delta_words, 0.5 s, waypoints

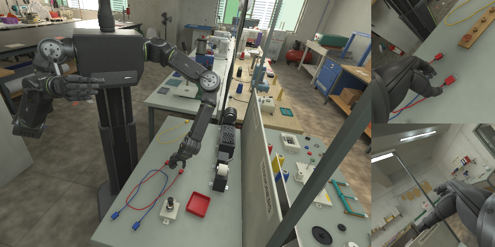R -219 204 489, 98 -2 22, 20 -33 -92, 81, tips 13 -10 103, 18 89 104, 3 90 105, -11 90 102, -24 88 86. L 27 729 713, 20 98 0, 86 -17 -48, 32, tips 13 -17 105, 18 -61 105, 3 -62 106, -10 -62 102, -23 -64 92. Base. Camera 798, 4 54 84, 100 -8 0

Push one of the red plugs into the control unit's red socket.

R right 0 L right 11 down 56 away 16 tipaway 10 ccw 1 tipleft 6 open 1t500500500i500500500m500500500r500500500l500500500
